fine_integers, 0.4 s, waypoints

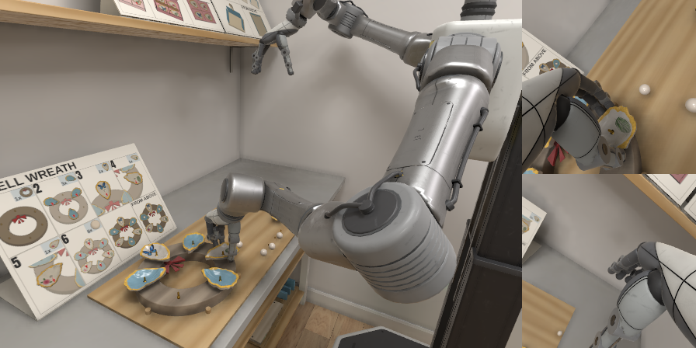R 563 16 1311, 0 0 -100, 100 0 0, 104, tips 9 -10 133, 25 112 135, 7 113 135, -11 113 131. L 498 364 877, 0 1 -100, -89 46 0, 56, tips 13 -14 134, 25 -88 135, 7 -86 135, -11 -46 60. Base. Camera 101 905 1336, 45 -82 -35, -87 -49 3
56287,1598,131086,22211,22216,-47,10370,876,-998,13307,2490,11225,13492,653,11268,13534,-1138,11308,13135,49829,36358,87717,-16284,26827,107,5612,1267,-1444,13382,2529,-8800,13529,653,-8552,13522,-1072,-4607,6042,0,0,0

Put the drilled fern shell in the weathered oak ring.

56265,1610,131093,22213,22218,-56,10370,877,-993,13308,2491,11221,13493,655,11266,13535,-1140,11305,13136,49814,36357,87726,-16286,26829,107,5876,1250,-1258,13413,2533,-8909,13531,653,-8662,13528,-1071,-4578,6018,17,7,2
